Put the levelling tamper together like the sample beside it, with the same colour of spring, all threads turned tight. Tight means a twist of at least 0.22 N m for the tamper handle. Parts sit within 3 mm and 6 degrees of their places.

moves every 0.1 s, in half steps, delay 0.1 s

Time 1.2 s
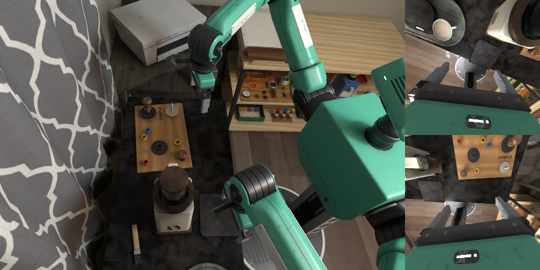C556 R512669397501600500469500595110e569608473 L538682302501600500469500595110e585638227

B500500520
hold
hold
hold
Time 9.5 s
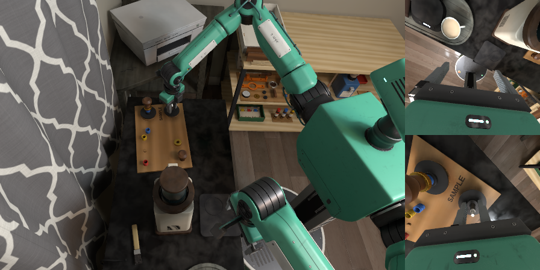C556 R488743444500600500561500580026e556638485 L541682297501600500465500594110e594638223

hold
hold
R502496500500500500517
hold
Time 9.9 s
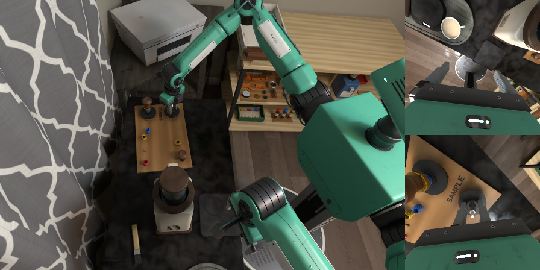C556 R488744444500600500561500580029e555639485 L541682297501600500465500594110e594638223

hold
hold
R504486498500504500500
R504466498500510500500
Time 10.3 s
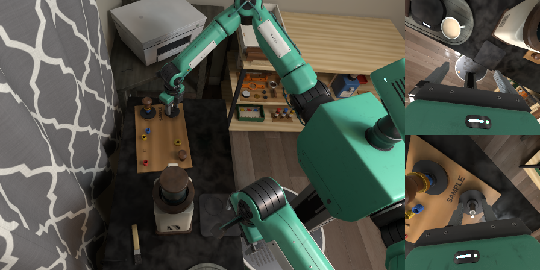C556 R488744444500600500561500579043e555639485 L541682297501600500465500594110e594638223

R500442498502520500500
R498420494500528500500
R489420481500532500500
R472438463500534500500
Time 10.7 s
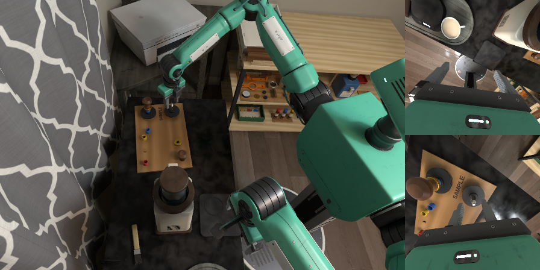C556 R487730443500600500573500568043e559634485 L541682297501600500465500594110e594638223

R455468444500536500500
R443500429500536500500
R441526425500534502500
R445542429500534502500
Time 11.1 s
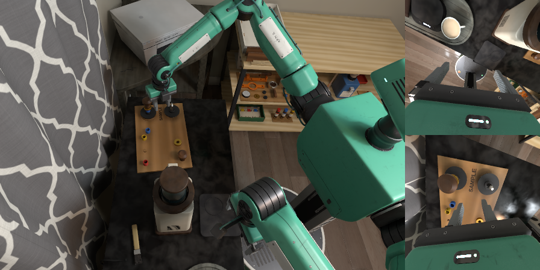C556 R477726430500600501588499547043e550627474 L541682297501600500465500594110e594638223

R453546440500532502500
R460544450498526502500
R470536463498520502500
R481526475500514502500
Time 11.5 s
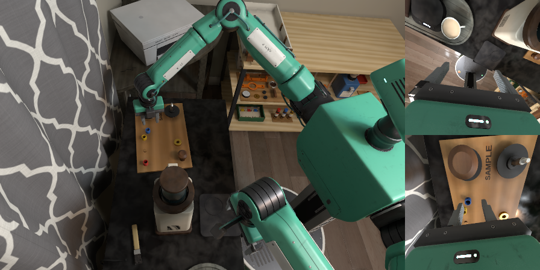C556 R466737418500600501597499526043e536630458 L541682297501600500465500594110e594638223

R491512486
R500502494500502502500
hold
hold
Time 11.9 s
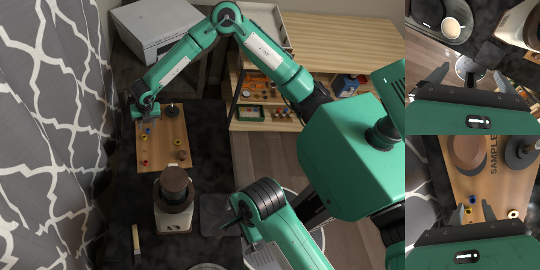C556 R464739415500600501598500521043e532631453 L541682297501600500465500594110e594638223

hold
R502508500
R502520500
R502526500
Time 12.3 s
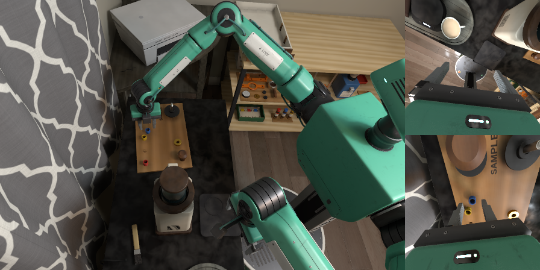C556 R464741415500600501598500521043e532632453 L541682297501600500465500594110e594638223

R500526498500500500500
R502522498
R502516500
R502506500
